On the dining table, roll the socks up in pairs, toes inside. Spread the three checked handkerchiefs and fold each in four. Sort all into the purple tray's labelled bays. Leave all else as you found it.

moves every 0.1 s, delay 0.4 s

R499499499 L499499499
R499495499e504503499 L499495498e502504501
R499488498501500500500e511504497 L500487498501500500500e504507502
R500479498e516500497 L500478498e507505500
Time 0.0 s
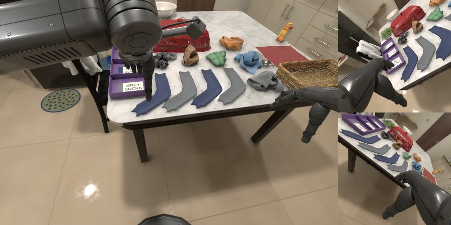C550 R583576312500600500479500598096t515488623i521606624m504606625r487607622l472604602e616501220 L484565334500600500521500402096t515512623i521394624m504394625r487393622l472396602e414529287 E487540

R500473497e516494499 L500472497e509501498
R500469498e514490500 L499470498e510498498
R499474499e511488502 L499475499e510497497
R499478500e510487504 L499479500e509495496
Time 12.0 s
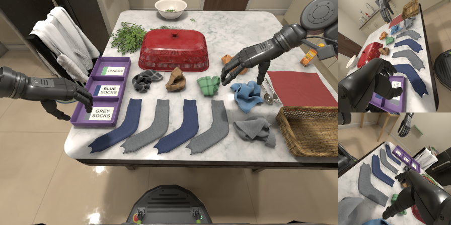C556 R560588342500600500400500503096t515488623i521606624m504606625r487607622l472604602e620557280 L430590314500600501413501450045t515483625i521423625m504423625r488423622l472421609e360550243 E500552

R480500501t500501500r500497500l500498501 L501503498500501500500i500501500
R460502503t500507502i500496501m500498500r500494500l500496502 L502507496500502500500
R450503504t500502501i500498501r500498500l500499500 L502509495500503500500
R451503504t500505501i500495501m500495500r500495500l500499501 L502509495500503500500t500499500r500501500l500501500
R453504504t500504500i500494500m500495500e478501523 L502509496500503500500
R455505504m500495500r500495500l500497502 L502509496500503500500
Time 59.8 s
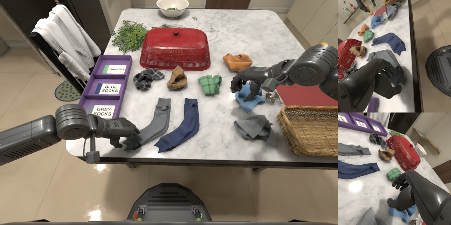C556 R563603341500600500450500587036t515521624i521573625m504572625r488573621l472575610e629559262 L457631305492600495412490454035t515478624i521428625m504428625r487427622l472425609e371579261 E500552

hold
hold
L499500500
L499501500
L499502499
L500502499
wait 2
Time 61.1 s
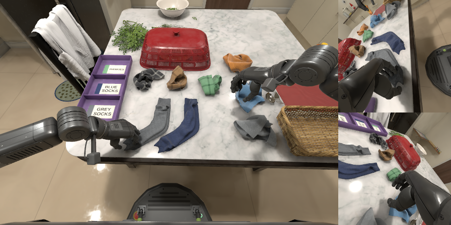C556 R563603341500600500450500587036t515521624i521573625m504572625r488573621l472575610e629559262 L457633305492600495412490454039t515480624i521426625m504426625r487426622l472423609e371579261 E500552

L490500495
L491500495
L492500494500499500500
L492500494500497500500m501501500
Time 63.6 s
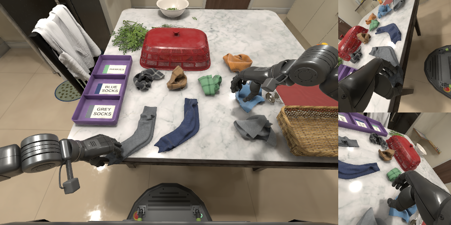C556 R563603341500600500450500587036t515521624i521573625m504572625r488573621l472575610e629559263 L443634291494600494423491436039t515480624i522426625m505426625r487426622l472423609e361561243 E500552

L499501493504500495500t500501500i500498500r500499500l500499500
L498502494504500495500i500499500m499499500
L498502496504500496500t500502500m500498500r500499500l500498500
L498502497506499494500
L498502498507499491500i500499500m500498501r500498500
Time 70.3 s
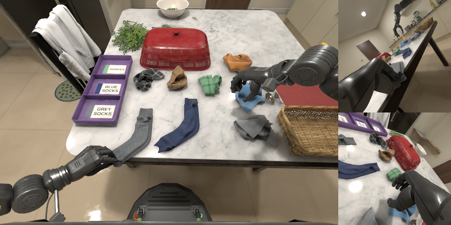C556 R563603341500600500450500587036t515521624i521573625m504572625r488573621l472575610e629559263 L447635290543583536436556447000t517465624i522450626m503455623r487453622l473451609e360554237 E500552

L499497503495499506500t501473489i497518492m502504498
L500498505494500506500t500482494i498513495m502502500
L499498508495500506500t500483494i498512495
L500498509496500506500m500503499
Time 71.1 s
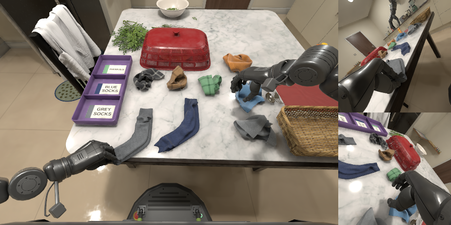C556 R563603341500600500450500587036t515521624i521573625m504572625r488573621l472575610e629559263 L446633292530592526430540441000t517465625i522450626m505454625r487453622l473451609e360551237 E500552

L500500512497499504500e500505509
L500499514496500506500e500502515
L500499515494500507500
L500498513493501508500
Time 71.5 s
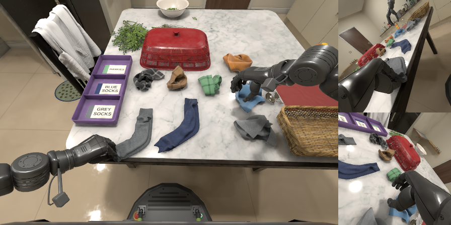C556 R563603341500600500450500587036t515521624i521573625m504572625r488573621l472575610e629559263 L446633296525595521427532439000t517465625i522451625m504455625r487453622l473451609e360553239 E500552

L502498509492501509500
L503498505490500512500
L504497505489500514500
L504496505488500514500
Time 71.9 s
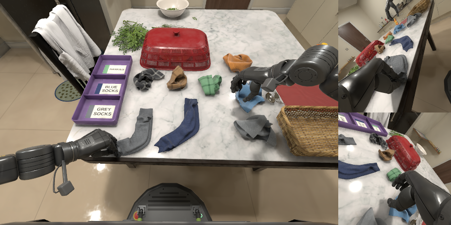C556 R563603341500600500450500587036t515521624i521573625m504572625r488573621l472575610e629559263 L446633301519597516426524437000t517465625i522451625m504455625r487453622l473451609e360554243 E500552

L504496505488500514500
L504497504488500514500
L505497503488500514500
L505496503489500514500
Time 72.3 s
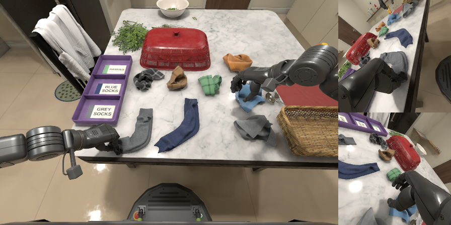C556 R563603341500600500450500587036t515521624i521573625m504572625r488573621l472575610e629559263 L446632303503600502423504436000t517466625i522451625m504455625r487453622l473451609e362556253 E500552

L504496502492500511500
L502498501496500505500
hold
hold
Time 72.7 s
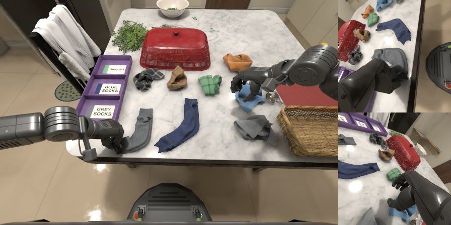C556 R563603341500600500450500587036t515521624i521573625m504572625r488573621l472575610e629559262 L447631304481597483426474438000t517466625i522451625m504455625r487453622l473451609e369556271 E500552

hold
hold
L501499499497502504500e507496512
L502499498494504508500
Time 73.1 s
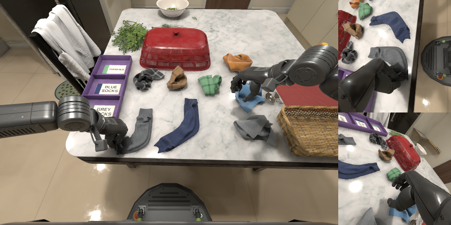C556 R563603340500600500450500587036t515521624i521573625m504572625r488573621l472575610e629559262 L448630304474594478428466440000t517466625i522451625m504455625r487453622l473451609e371556275 E500552

L503499499493505510500
L503499499493505511500
L502499499493505511500
L502499499493505510500
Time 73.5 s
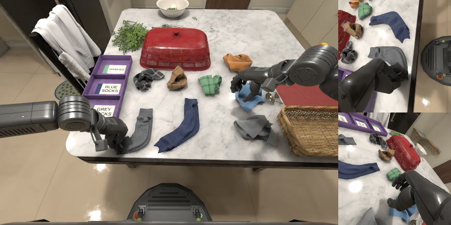C556 R563603341500600500450500587036t515521624i521573625m504572625r488573621l472575610e629559263 L448630304472593477428464441000t517466625i522451625m504455625r487453622l473451609e372556276 E500552

L503499499493505509500
L503500500493505510500
L503500500493505512500
L504500500493505513500
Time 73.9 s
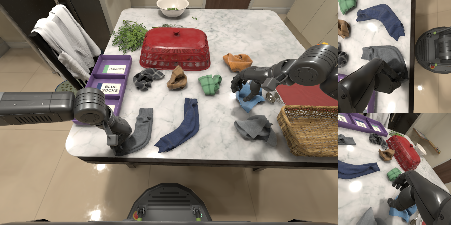C556 R563603340500600500450500587036t515521624i521573625m504572625r488573621l472575610e629559262 L448630303455584470431446452000t517466625i522451625m504455625r487453622l473451609e381554289 E500552

L504500500493505514500
L504501500493505514500
L504501500493505514500
L504501500492504514500
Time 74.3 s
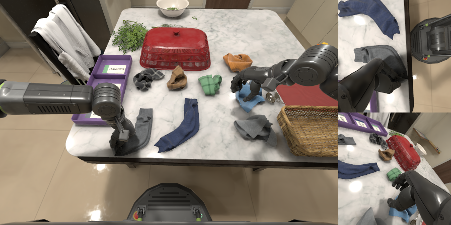C556 R563603340500600500450500587036t515521624i521573625m504572625r488573621l472575610e629559262 L449630303443574466437433461000t517466625i522451625m504455625r487453622l473451609e388554295 E500552

L504501501493504514500e533501517
L504501501493504513500
L503499501496503508500
hold
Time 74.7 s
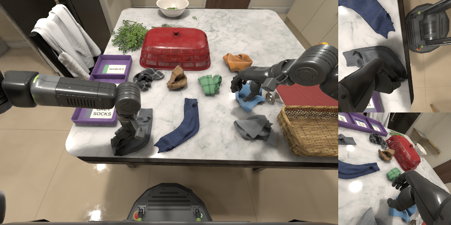C556 R563603340500600500450500587036t515521624i521573625m504572625r488573621l472575610e629559262 L450629303427557463449418473000t517466625i522451625m504455625r487453622l473451609e400555304 E500552

hold
L498500499
hold
hold
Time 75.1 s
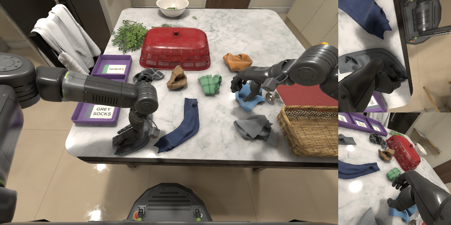C556 R563603340500600500450500587036t515521624i521573625m504572625r488573621l472575610e628559262 L451629304416540463463408484000t517466625i522451625m504455625r487453622l473451609e412556310 E500552

hold
L499500498
L498500498
hold
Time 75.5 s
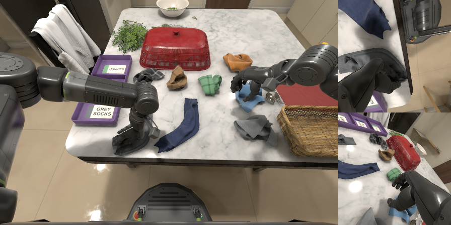C556 R563603340500600500450500587036t515521624i521573625m504572625r488573621l472575610e629559262 L451629304416540463463408483000t517466625i522451625m504455625r487453622l473451609e412556310 E500552

hold
hold
L502500501499501501500
L504500502
L505500502499500502500
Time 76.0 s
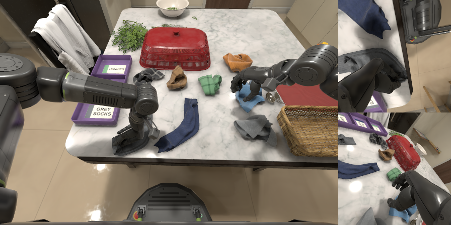C556 R563603340500600500450500587036t515521624i521573625m504572625r488573621l472575610e629559262 L451629303416540463463409483000t517466625i522451625m504455625r487453622l473451609e411556310 E500552

L503500501499500502500
L502499500t500484495i498506497m500499499r500497500l499498500
L500499500500500499500t499490498i499497501m500495500r500495500l499495500
L500498500501500498500t499498499i499491500m500487501r500489500l499491500
